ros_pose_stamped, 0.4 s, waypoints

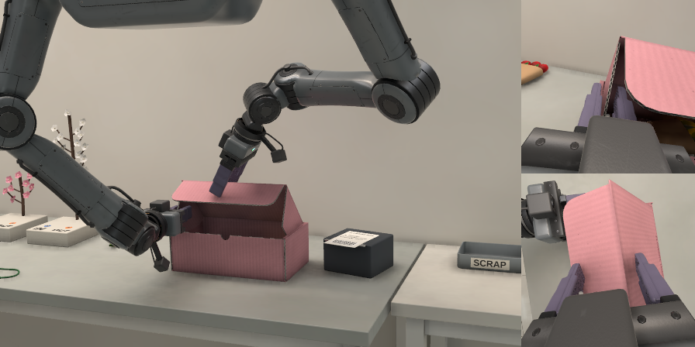R 317 63 203, 9 50 -86, 99 2 12, 72. L 325 180 130, 100 3 0, 3 -100 1, 20. Base. Camera -1055 -613 486, 91 39 -17, 39 -92 -3
right_pose: {position: {x: 0.3172, y: 0.0627, z: 0.2034}, orientation: {x: -0.663, y: -0.700, z: -0.222, w: 0.143}}
right_gripper: {position: 0.0719}
left_pose: {position: {x: 0.3253, y: 0.1797, z: 0.1299}, orientation: {x: -0.708, y: -0.012, z: -0.706, w: 0.007}}
left_gripper: {position: 0.0201}
base: {forward: 0.0000, left: 0.0000, turn_left: 0.000}

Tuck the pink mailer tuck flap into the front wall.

right_pose: {position: {x: 0.3172, y: 0.0628, z: 0.2032}, orientation: {x: -0.663, y: -0.700, z: -0.224, w: 0.145}}
left_pose: {position: {x: 0.2768, y: 0.1816, z: 0.1300}, orientation: {x: -0.708, y: -0.012, z: -0.706, w: 0.005}}
base: {forward: -0.0002, left: -0.0004, turn_left: 0.000}
